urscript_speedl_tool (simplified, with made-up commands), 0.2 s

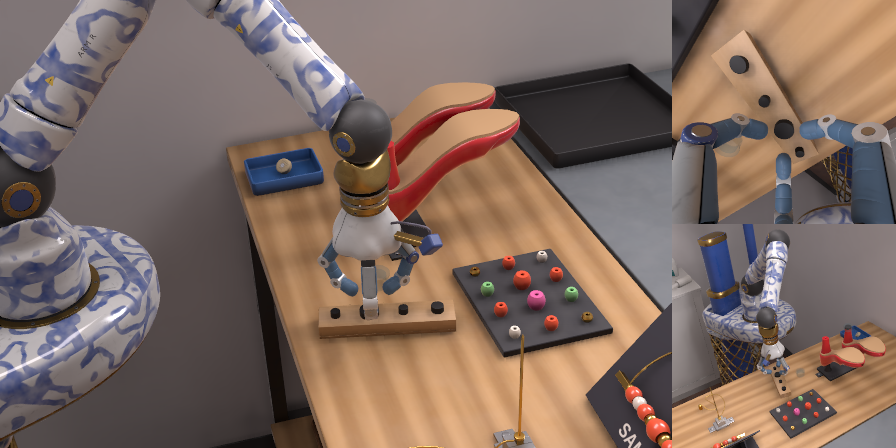R -12 812 1083, 0 100 2, -87 1 -50, 39, tips 0 -28 133, 24 14 133, -24 13 132. Camera 857, -4 54 84, 100 7 0

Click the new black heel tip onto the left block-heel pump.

speedl(in_tool([-0.016, 0.012, 0.072, 0.00, 0.00, 0.00]), a=5)
rq_move(185)
set_thumb([0.000, 0.000, 0.000])
set_index([0.000, 0.000, 0.000])
set_middle([0.000, 0.000, 0.000])
